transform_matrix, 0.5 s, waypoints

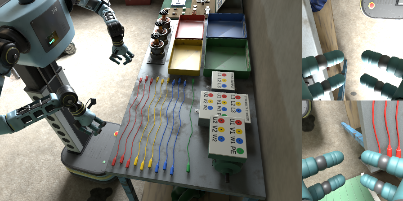R 344 -258 87, 27 -2 -96, 96 -11 27, 20, tips 19 -18 109, 19 18 109, -19 18 109, -19 -18 109. L 276 221 66, 1 0 -100, -100 -3 -1, 20, tips 19 18 109, 19 -18 109, -19 -18 109, -19 18 109. Base. Camera 802 -693 894, -26 61 -75, 95 29 -9
right matrix: 0.117 0.955 0.272 0.344 0.993 -0.115 -0.025 -0.258 0.008 0.273 -0.962 0.087; gripper: 0.020; thumb: 0.019 -0.018 0.109; index: 0.019 0.018 0.109; middle: -0.019 0.018 0.109; ring: -0.019 -0.018 0.109
left matrix: 0.029 -1.000 0.009 0.276 -1.000 -0.029 -0.002 0.221 0.002 -0.009 -1.000 0.066; gripper: 0.020; thumb: 0.019 0.018 0.109; index: 0.019 -0.018 0.109; middle: -0.019 -0.018 0.109; ring: -0.019 0.018 0.109
base: 0.000 0.000 0.000

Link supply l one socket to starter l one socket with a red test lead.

right matrix: 0.117 0.957 0.266 0.350 0.993 -0.116 -0.020 -0.263 0.012 0.266 -0.964 0.083; thumb: 0.019 -0.019 0.109
left matrix: 0.029 -1.000 0.003 0.281 -1.000 -0.029 0.005 0.216 -0.005 -0.003 -1.000 0.066
base: 0.097 -0.072 0.076
